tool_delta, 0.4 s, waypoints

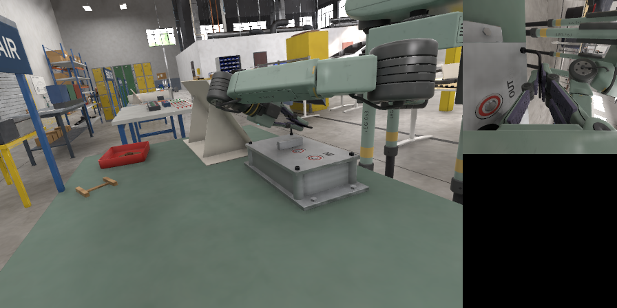R 170 167 720, 80 51 32, 47 -86 20, 4. Base. Camera 1139, -4 30 95, 99 12 0

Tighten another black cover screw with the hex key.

R499503504500511494496 B500500500
